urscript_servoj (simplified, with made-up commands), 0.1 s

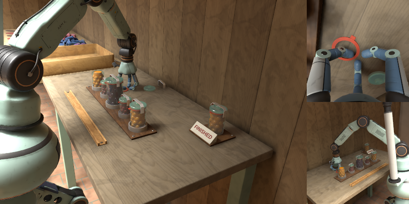R joints -31 41 87 -8 44 40, 460 293 0, 0 0 -100, 100 -7 0, 20, tips 0 -18 133, 16 9 133, -16 9 133. Torso joints 216. Base. Camera -39 -840 491, 45 79 -42, 87 -49 2
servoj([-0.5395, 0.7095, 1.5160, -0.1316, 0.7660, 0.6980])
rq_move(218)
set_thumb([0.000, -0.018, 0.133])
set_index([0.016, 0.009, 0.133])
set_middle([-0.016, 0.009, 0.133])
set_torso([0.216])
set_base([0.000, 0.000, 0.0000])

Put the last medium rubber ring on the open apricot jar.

servoj([-0.5393, 0.7111, 1.5163, -0.1318, 0.7635, 0.6980])
rq_move(235)
set_thumb([0.000, -0.014, 0.133])
set_index([0.012, 0.007, 0.132])
set_middle([-0.012, 0.006, 0.133])
